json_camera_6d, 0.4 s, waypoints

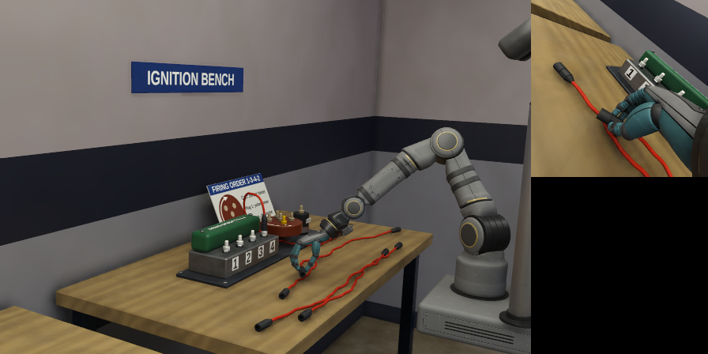R 108 253 1668, -17 99 -4, -99 -16 5, 12, tips 13 32 104, 18 56 105, 4 58 105. Base. Camera 556, 3 -99 -16
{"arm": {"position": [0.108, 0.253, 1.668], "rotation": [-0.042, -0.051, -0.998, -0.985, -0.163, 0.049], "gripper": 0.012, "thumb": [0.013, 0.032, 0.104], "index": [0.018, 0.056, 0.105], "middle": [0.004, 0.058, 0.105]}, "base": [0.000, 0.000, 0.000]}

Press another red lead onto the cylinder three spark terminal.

{"arm": {"position": [0.077, 0.219, 1.700], "rotation": [0.124, 0.253, -0.959, -0.981, -0.117, -0.157], "gripper": 0.000, "thumb": [0.014, 0.044, 0.100], "index": [0.017, 0.047, 0.103], "middle": [0.004, 0.054, 0.104]}, "base": [0.000, 0.000, 0.000]}
